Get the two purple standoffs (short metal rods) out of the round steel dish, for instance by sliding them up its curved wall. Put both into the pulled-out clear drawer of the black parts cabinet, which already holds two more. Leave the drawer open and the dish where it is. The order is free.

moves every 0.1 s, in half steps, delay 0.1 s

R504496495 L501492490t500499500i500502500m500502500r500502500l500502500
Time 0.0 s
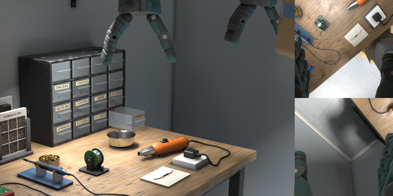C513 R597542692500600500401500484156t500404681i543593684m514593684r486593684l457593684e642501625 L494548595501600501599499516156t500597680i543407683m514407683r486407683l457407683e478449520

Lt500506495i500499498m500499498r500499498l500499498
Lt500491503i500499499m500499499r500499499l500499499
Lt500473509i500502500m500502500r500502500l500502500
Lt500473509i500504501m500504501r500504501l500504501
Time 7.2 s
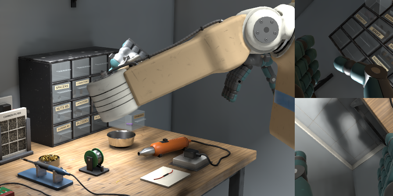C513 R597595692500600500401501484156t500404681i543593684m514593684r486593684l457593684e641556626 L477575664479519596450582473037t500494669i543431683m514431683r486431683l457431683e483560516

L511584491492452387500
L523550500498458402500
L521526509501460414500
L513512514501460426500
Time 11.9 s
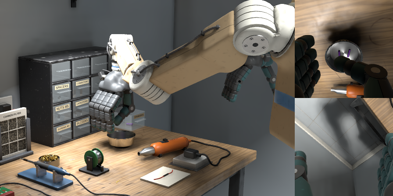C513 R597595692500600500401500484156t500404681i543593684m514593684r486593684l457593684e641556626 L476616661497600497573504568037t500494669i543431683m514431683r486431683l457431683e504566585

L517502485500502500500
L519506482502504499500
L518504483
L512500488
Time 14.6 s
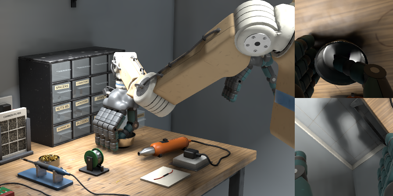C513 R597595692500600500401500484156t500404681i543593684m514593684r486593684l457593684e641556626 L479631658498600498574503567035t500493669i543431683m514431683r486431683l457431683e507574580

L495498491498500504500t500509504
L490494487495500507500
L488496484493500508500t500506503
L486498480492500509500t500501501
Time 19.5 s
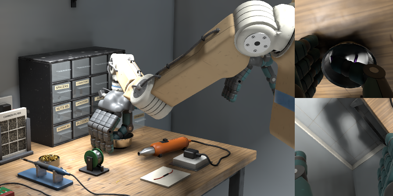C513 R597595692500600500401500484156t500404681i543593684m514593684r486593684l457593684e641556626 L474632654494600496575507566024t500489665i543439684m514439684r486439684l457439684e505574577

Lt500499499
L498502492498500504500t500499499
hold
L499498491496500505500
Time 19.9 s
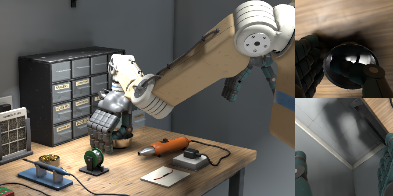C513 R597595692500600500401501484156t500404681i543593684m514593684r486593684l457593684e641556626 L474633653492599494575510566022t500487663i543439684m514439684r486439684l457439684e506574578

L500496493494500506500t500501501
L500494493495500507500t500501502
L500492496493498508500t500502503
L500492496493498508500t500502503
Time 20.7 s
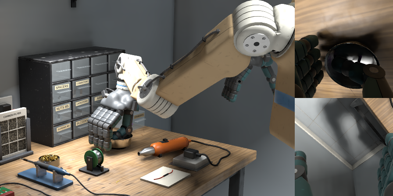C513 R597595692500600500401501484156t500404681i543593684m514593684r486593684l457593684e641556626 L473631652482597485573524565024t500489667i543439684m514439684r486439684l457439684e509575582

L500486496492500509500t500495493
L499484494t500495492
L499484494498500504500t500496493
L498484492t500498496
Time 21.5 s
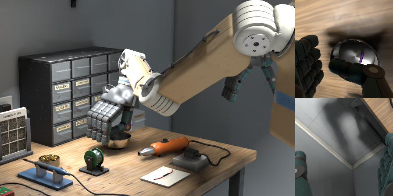C513 R597595692500600500401500484156t500404681i543593684m514593684r486593684l457593684e641556626 L471627650476595480571531563021t500486662i543439684m514439684r486439684l457439684e510574584

L498492492t500507509
Lt500506507
L499496494t500503503
L500496496t500500499
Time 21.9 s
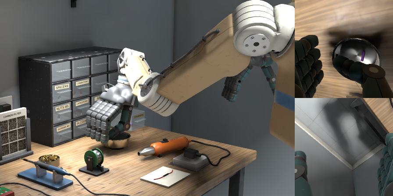C513 R597595692500600500401500484156t500404681i543593684m514593684r486593684l457593684e641556626 L470626650476595480571531563027t500492670i543439684m514439684r486439684l457439684e510574583

hold
hold
Lt500500499
Lt500501500
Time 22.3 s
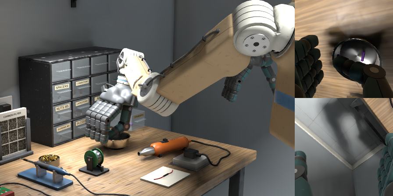C513 R597595692500600500401501484156t500404681i543593684m514593684r486593684l457593684e641556626 L470626650476595480571531563027t500492669i543439684m514439684r486439684l457439684e510574583

hold
hold
hold
hold
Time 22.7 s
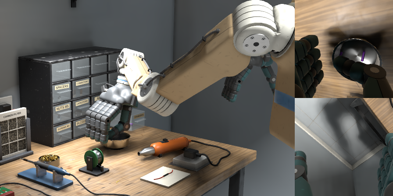C513 R597595692500600500401500484156t500404681i543593684m514593684r486593684l457593684e641556626 L470626650476595480571531563027t500493669i543439684m514439684r486439684l457439684e510574583

hold
hold
Lt500497497
Lt500496496
Lt500495496
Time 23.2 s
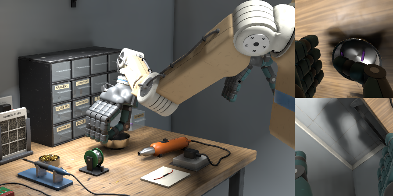C513 R597595692500600500401500484156t500404681i543593684m514593684r486593684l457593684e641556626 L470626650476595480571531563027t500492668i543439684m514439684r486439684l457439684e510574583

hold
Lt500498498
hold
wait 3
L505494501505506493500
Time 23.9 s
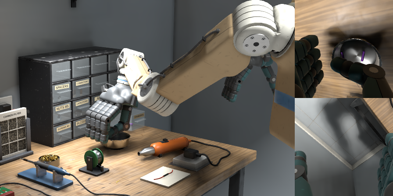C513 R597595692500600500401500484156t500404681i543593684m514593684r486593684l457593684e641556626 L470626650476595480571531563023t500488665i543439684m514439684r486439684l457439684e510574583

L508494507513514486500
L508496507517518481500
L510500506516520479500
L507502505514518480500
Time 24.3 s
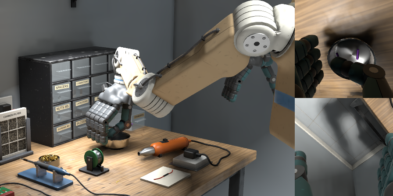C513 R597595692500600500401500484156t500404681i543593684m514593684r486593684l457593684e641556626 L472627651485598490580518557023t500488665i543439684m514439684r486439684l457439684e506574579

L505508501512514481500
L503514498508508486500
L502514496505502493500
L503508498503500498500
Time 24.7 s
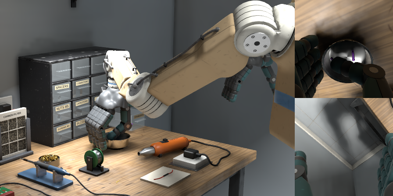C513 R597595692500600500401500484156t500404681i543593684m514593684r486593684l457593684e641556626 L472630653497600498586504550023t500488665i543439684m514439684r486439684l457439684e502573575

hold
hold
hold
L502496496502482499500
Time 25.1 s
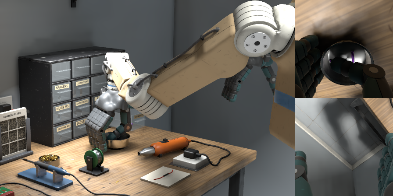C513 R597595692500600500401500484156t500404681i543593684m514593684r486593684l457593684e641556626 L473631653497600499586503551023t500488665i543439684m514439684r486439684l457439684e502573574

L502496496502462499500
L502496496502454499500
L505498497502456499500
L505502497500474500500
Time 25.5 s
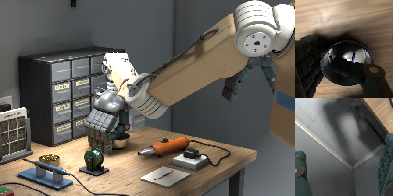C513 R597595692500600500401501484156t500404681i543593684m514593684r486593684l457593684e641556626 L473631652498600499570502572023t500488665i543439684m514439684r486439684l457439684e502573574

L503502498500492500500
L502502499
L503500498
L503500498
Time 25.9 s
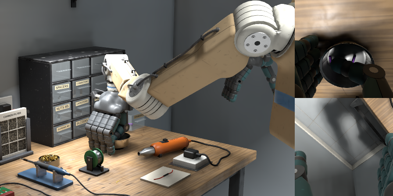C513 R597595692500600500401500484156t500404681i543593684m514593684r486593684l457593684e641556626 L473632652498600499564502577023t500488664i543439684m514439684r486439684l457439684e502573574

Lt500500499
hold
L502500496
hold
L501498495500500500500t500500501
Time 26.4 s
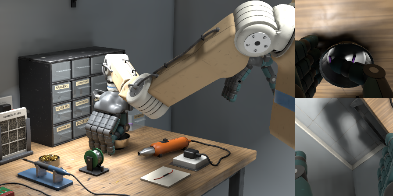C513 R597595692500600500401500484156t500404681i543593684m514593684r486593684l457593684e641556626 L473632652498600498564503577022t500488664i543439684m514439684r486439684l457439684e503573575

L501494495499500503500i500501500m500501500r500501500l500501500
L500494493499500503500
L499496491498500504500
L497496490496500505500i500499500m500499500r500499500l500499500
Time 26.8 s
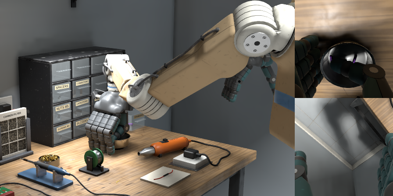C513 R597595692500600500401501484156t500404681i543593684m514593684r486593684l457593684e641556626 L472632652497600497564505577022t500488664i543440684m514440684r486440684l457440684e503574575

L499496491l500499500
L498496492497500502500
L499496494
Lt500500499
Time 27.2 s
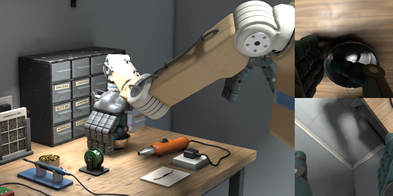C513 R597595692500600500401500484156t500404681i543593684m514593684r486593684l457593684e641556626 L472632650495600494564508577023t500488665i543439684m514439684r486439684l457439684e503574576

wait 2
Lt500499499
L502498496t500498499
L502500496
L501500495499500503500t500497499
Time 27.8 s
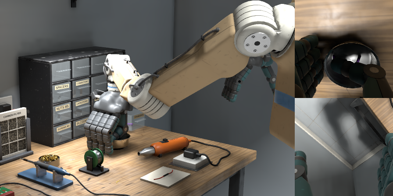C513 R597595692500600500401501484156t500404681i543593684m514593684r486593684l457593684e641556626 L472632650495600494564508577023t500488664i543439684m514439684r486439684l457439684e503574576

L500500496498500504500
L500500496t500498500
L501498495498500501500t500499501
Lt500500502
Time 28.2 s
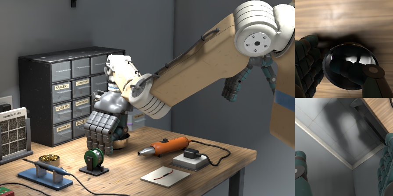C513 R597595692500600500401500484156t500404681i543593684m514593684r486593684l457593684e641556626 L471633650493599492564510576021t500486663i543439684m514439684r486439684l457439684e504574576

Lt500501502
Lt500502502
Lt500503501
L501498495498500501500t500504501
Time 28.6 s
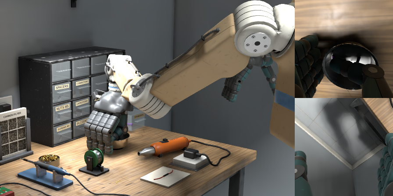C513 R597595692500600500401500484156t500404681i543593684m514593684r486593684l457593684e641556626 L471632650493599492564511576022t500487665i543439684m514439684r486439684l457439684e504574577

L501496495495500503500t500505500
L501494495494500506500
L501494495492500507500t500502499
L502492496492500507500t500498499
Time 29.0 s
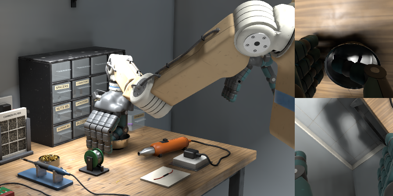C513 R597595692500600500401501484156t500404681i543593684m514593684r486593684l457593684e641556626 L471632649490599488563516576026t500491665i543439684m514439684r486439684l457439684e506574579

L502490496491500508500t500495498
L502488496491500508500t500492498
L500488496492500509500t500490498
L499488494490500510500t500491498
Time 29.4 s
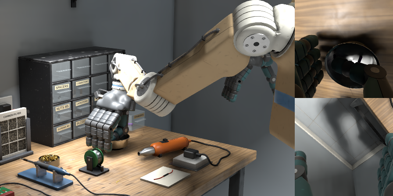C513 R597595692500600500401501484156t500404681i543593684m514593684r486593684l457593684e641556626 L471631649485597482562523575023t500488664i543439684m514439684r486439684l457439684e508573582

L500486493491500508500t500493499
L500484493t500498500
L498484492t500504501
L498484492t500506501
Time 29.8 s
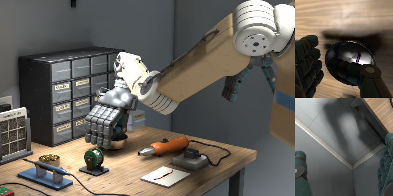C513 R597595692500600500401500484156t500404681i543593684m514593684r486593684l457593684e641556626 L470629648480595477561531573016t500481663i543439684m514439684r486439684l457439684e510573584

L499484494
L500486493498500501500
L500488493
L500490493
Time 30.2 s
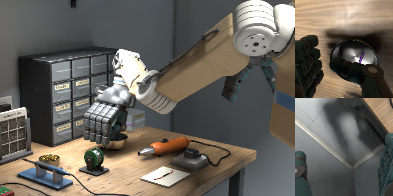C513 R597595692500600500401501484156t500404681i543593684m514593684r486593684l457593684e641556626 L469627647480595476561531573021t500486664i543439684m514439684r486439684l457439684e509572584

L499492494t500501500
hold
L501494495
hold
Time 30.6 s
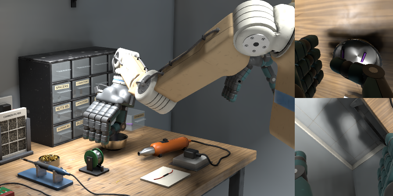C513 R597595692500600500401501484156t500404681i543593684m514593684r486593684l457593684e641556626 L468626647480595476561531573022t500487664i543439684m514439684r486439684l457439684e508572583

L502496496
hold
hold
L508474502502504499500
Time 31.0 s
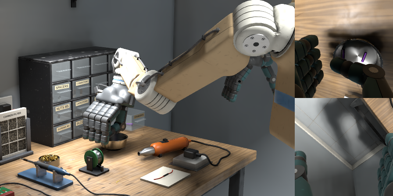C513 R597595692500600500401500484156t500404681i543593684m514593684r486593684l457593684e641556626 L468626646480595476561532573022t500487664i543439684m514439684r486439684l457439684e508572583

L512454505502514499500
L514456501502534499500
L515474494503552498500
L514484492502560496500
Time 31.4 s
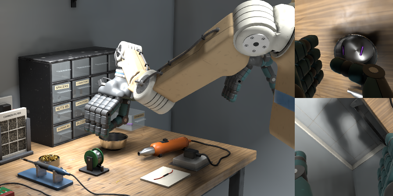C513 R597595692500600500401500484156t500404681i543593684m514593684r486593684l457593684e641556626 L470620648478595480570530565022t500487664i543439684m514439684r486439684l457439684e507573581

L513484490501560495500
L511484491501560495500
L509486492501562495500
L509486492500562493500
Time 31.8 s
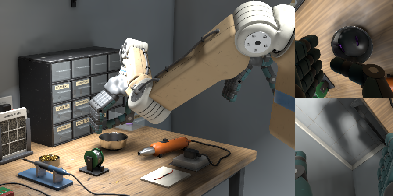C513 R597595692500600500401500484156t500404681i543593684m514593684r486593684l457593684e641556626 L473617646474596495594526522022t500487664i543439684m514439684r486439684l457439684e502577569

L507486489500560493500
L506488490499560494500
L505490493499560494500
L502490492499560494500
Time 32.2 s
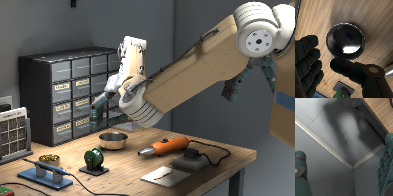C513 R597595692500600500401500484156t500404681i543593684m514593684r486593684l457593684e641556626 L474615645478597505596522482022t500487664i543439684m514439684r486439684l457439684e498576563

L500490493497560495500
L500492493497560495500
L500492496497560495500
L497492495496562498500
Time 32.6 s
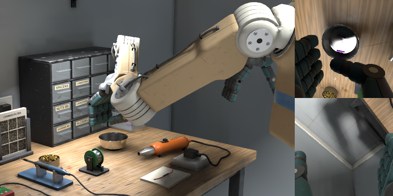C513 R597595692500600500401500484156t500404681i543593684m514593684r486593684l457593684e641556626 L474614644486598511578518440022t500487664i543439684m514439684r486439684l457439684e493573557

L495494496496562498500
L496494498496560498500
L497494499495560499500
L496496500495560499500
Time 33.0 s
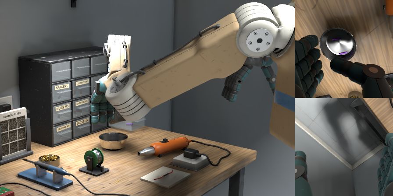C513 R597595692500600500401500484156t500404681i543593684m514593684r486593684l457593684e641556626 L473614644495599513543514411022t500487664i543439684m514439684r486439684l457439684e490569556

L494496501495560499500
L492496502496562500500
L495498503495562503500
L496498505495560503500
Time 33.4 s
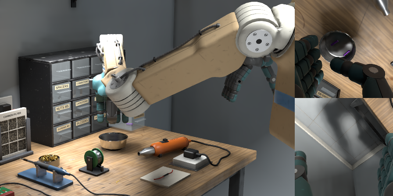C513 R597595692500600500401501484156t500404681i543593684m514593684r486593684l457593684e641556626 L471614645501600510498510400022t500487664i543439684m514439684r486439684l457439684e490567559

L495498507495560503500
L495498507495562503500
L497500506496558505500
L500504507498544504500
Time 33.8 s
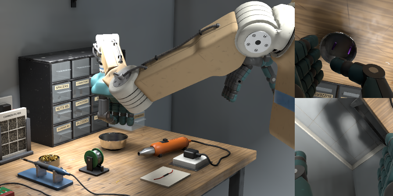C513 R597595692500600500401501484156t500404681i543593684m514593684r486593684l457593684e641556626 L470615646504600504453506412022t500487664i543439684m514439684r486439684l457439684e492566565

L504508507499526503500
L504504502499512503500
hold
hold
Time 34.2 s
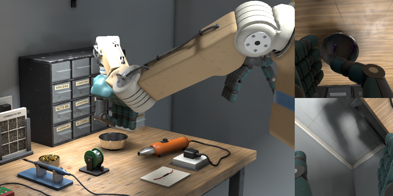C513 R597595692500600500401501484156t500404681i543593684m514593684r486593684l457593684e641556626 L469617648503600502434503425022t500487664i543439684m514439684r486439684l457439684e494567569

hold
Lt500506505i500492500m500492500r500492500l500492500
hold
hold
hold
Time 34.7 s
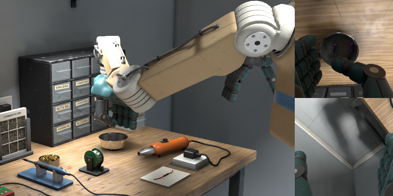C513 R597595692500600500401500484156t500404681i543593684m514593684r486593684l457593684e641556626 L469616648502600502434503425032t500491667i543433684m514433684r486433684l457433684e494567569

Lt500502501
hold
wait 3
L507514505500492500500
L512532509500484500500
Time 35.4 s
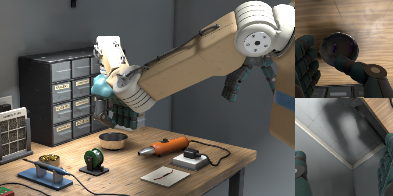C513 R597595692500600500401501484156t500404681i543593684m514593684r486593684l457593684e641556626 L470618649502600502436503424036t500493669i543432684m514432684r486432684l457432684e495568569

L510544506
L504544500
L502536496
L502524496
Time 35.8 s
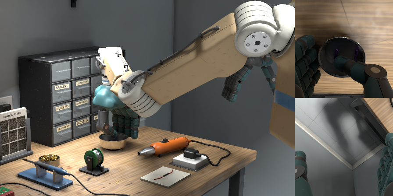C513 R597595692500600500401501484156t500404681i543593684m514593684r486593684l457593684e641556626 L471627650503600502439503420036t500493669i543432684m514432684r486432684l457432684e497571570

L503514498
L503506498503498501500
L506498503505498497500
L510496510509500495500
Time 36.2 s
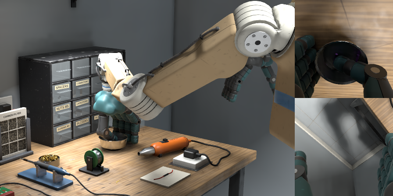C513 R597595692500600500401500484156t500404681i543593684m514593684r486593684l457593684e641556626 L471631650503600504440505420036t500493669i543432684m514432684r486432684l457432684e498573569

L514496515509500495500
L516496516510500494500
L515496514509500492500
L513496511508500493500
